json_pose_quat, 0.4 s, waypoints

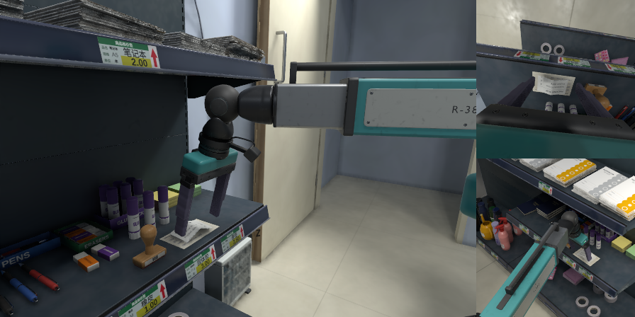R 667 -288 47, 18 -18 -97, 71 70 0, 106. Camera 707 312 331, -20 -95 -23, -98 21 1
{"arm": {"position": [0.667, -0.288, 0.047], "rotation": [0.118, 0.382, 0.915, -0.047], "gripper": 0.106}}

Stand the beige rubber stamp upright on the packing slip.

{"arm": {"position": [0.683, -0.247, 0.077], "rotation": [0.235, 0.373, 0.892, -0.098], "gripper": 0.072}}
